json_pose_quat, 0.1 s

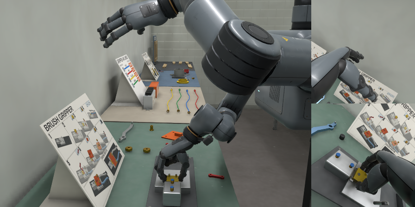R 397 -37 50, -1 0 -100, 100 -5 -1, 33, tips 17 21 123, 26 71 124, 6 71 124, -14 42 57. L 540 2 500, 49 -68 -55, -80 -60 4, 96, tips 17 13 122, 29 -106 123, 6 -107 125, -18 -107 121. Base. Camera 444 855 505, 1 -97 -23, -100 -1 0
{"right": {"position": [0.397, -0.037, 0.050], "rotation": [0.002, -0.726, -0.688, 0.002], "gripper": 0.033, "thumb": [0.017, 0.021, 0.123], "index": [0.026, 0.071, 0.124], "middle": [0.006, 0.071, 0.124], "ring": [-0.014, 0.042, 0.057]}, "left": {"position": [0.540, 0.002, 0.500], "rotation": [0.228, 0.793, -0.382, 0.416], "gripper": 0.096, "thumb": [0.017, 0.013, 0.122], "index": [0.029, -0.106, 0.123], "middle": [0.006, -0.107, 0.125], "ring": [-0.018, -0.107, 0.121]}, "base": [0.000, 0.000, 0.000]}

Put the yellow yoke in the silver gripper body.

{"right": {"gripper": 0.034, "thumb": [0.017, 0.020, 0.123], "index": [0.026, 0.072, 0.124], "middle": [0.006, 0.072, 0.124], "ring": [-0.014, 0.041, 0.057]}}
